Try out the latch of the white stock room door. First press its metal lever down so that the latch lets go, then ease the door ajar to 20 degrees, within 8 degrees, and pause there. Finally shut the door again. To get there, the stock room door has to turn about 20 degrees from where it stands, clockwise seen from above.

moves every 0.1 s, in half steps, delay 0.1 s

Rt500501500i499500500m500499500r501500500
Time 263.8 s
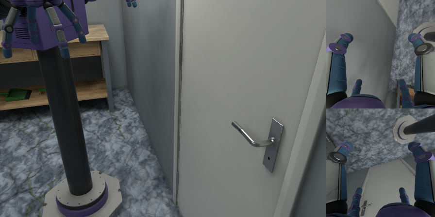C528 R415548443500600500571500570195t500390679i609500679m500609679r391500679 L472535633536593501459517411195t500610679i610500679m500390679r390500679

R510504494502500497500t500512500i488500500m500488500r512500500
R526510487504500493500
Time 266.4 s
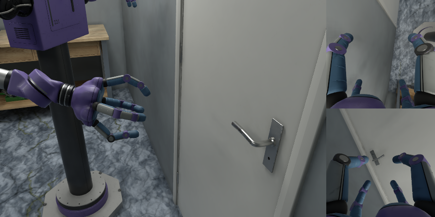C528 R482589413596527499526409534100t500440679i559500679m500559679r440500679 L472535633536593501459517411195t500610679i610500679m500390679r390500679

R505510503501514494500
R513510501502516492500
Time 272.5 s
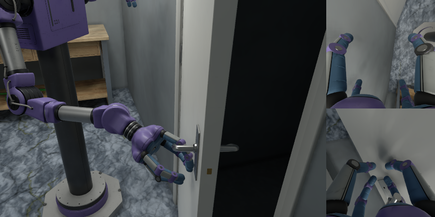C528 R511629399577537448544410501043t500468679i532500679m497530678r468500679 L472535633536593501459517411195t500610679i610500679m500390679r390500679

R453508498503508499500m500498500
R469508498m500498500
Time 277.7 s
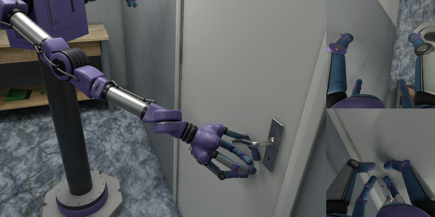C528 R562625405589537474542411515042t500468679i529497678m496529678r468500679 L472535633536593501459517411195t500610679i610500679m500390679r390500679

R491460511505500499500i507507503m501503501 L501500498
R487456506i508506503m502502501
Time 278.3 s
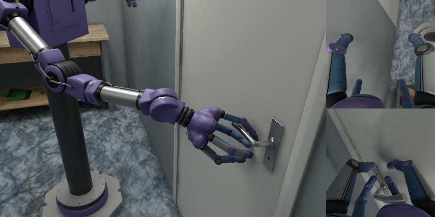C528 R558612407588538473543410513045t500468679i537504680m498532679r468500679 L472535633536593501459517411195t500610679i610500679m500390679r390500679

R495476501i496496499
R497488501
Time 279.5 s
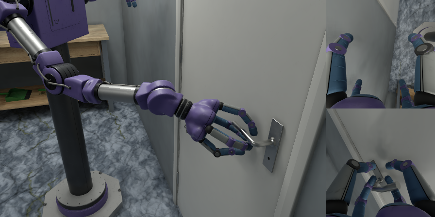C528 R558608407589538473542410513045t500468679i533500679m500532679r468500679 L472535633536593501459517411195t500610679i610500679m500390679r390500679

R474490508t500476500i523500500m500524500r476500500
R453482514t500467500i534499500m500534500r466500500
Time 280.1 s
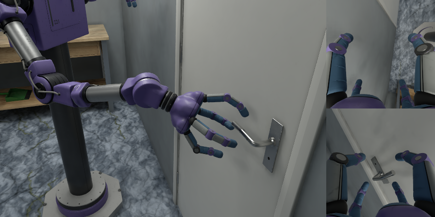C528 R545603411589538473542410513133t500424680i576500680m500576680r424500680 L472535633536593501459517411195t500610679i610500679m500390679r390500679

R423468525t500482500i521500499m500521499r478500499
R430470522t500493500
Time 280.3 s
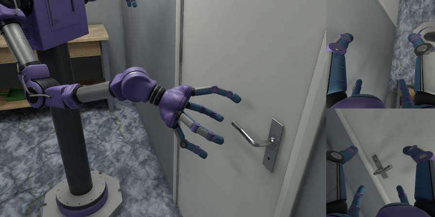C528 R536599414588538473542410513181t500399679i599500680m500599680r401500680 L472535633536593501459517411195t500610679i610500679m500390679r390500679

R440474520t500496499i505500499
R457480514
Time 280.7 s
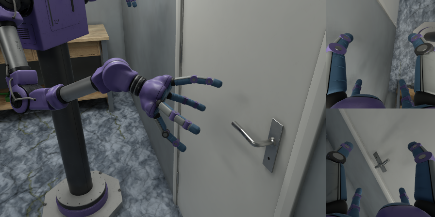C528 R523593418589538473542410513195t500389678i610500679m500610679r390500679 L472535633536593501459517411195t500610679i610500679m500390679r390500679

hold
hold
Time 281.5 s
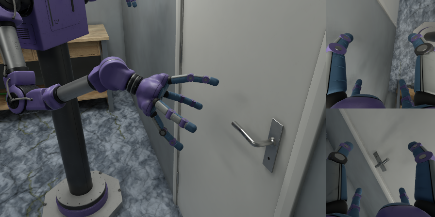C528 R522593418589538473542410513195t500390679i610500679m500610679r390500679 L472535633536593501459517411195t500610679i610500679m500390679r390500679

hold
hold
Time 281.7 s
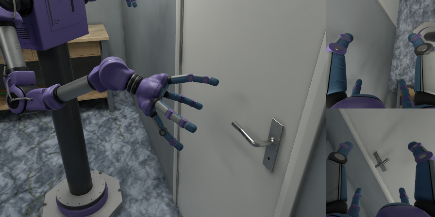C528 R522593418589538473542410513195t500390679i610500679m500610679r390500679 L472535633536593501459517411195t500610679i610500679m500390679r390500679

done
